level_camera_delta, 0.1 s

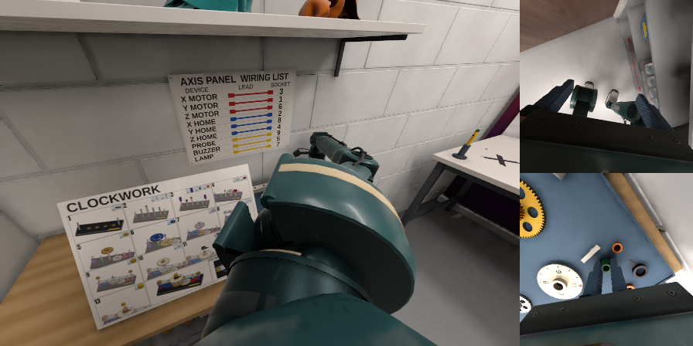R 238 508 671, 0 100 0, 13 0 99, 15. L -284 647 -115, -8 99 8, 18 -7 98, 110. Base. Head -72 34. Camera 1311, 0 57 82, 100 0 0

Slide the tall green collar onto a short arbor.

R500496500500500500485 E501500
